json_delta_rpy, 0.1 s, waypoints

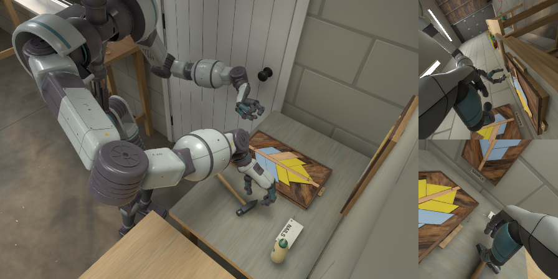R 701 -82 924, 2 -8 -100, 99 -14 3, 42, tips 21 27 153, 34 89 155, 9 89 154. L 583 258 997, 94 -32 -12, 30 94 -15, 6, tips 24 -39 133, 26 -77 135, 9 -54 92. Base. Camera 787 -750 1897, -27 63 -73, 90 43 3

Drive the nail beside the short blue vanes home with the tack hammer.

{"right": {"position": {"x": -0.7, "y": 1.7, "z": 1.0}, "rotation": {"roll": 1.1, "pitch": -0.2, "yaw": 0.5}, "thumb": {"thumb_x": -0.6, "thumb_y": 0.0, "thumb_z": -0.5}, "index": {"index_x": 0.3, "index_y": -0.5, "index_z": 0.1}, "middle": {"middle_x": 0.0, "middle_y": 0.1, "middle_z": 0.0}}, "left": {"position": {"x": 0.1, "y": 0.0, "z": -1.7}, "rotation": {"roll": 0.0, "pitch": 0.1, "yaw": 0.0}, "grip": 0.06, "thumb": {"thumb_x": 0.5, "thumb_y": 0.4, "thumb_z": 0.1}, "index": {"index_x": 0.0, "index_y": 0.2, "index_z": -0.1}, "middle": {"middle_x": 0.0, "middle_y": -0.1, "middle_z": -0.8}}, "base": {"forward": 0.3, "left": 0.1, "turn_left": 0.0}}
